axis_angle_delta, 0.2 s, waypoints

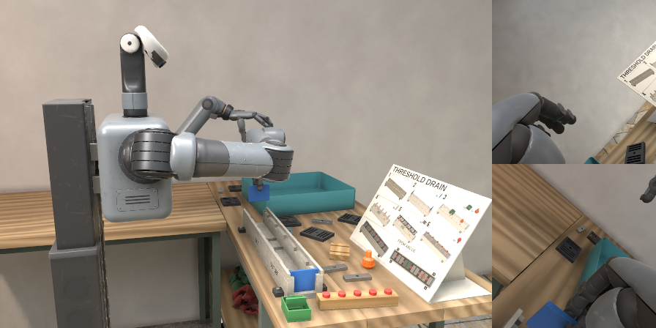R 470 272 165, 1 1 -100, -1 100 1, 1, tips 16 37 124, 24 54 125, 6 55 124, -14 43 56. L 507 420 331, 48 -17 -86, -81 30 -50, 96, tips 17 13 122, 29 -106 123, 6 -107 125, -18 -107 121. Base. Camera 56 -1111 565, 25 94 -21, 97 -25 0

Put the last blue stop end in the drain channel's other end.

right position: -0.7 1.2 -1.3; rotation: 0.45 -0.13 0.88 0.9; gripper: 0.0; thumb: 0.2 1.9 -0.7; index: -0.1 -1.2 -0.5; middle: 0.0 -0.8 -0.4; ring: 0.0 0.0 0.0
left position: 0.0 -0.1 0.0
base: 0.0 0.0 0.0
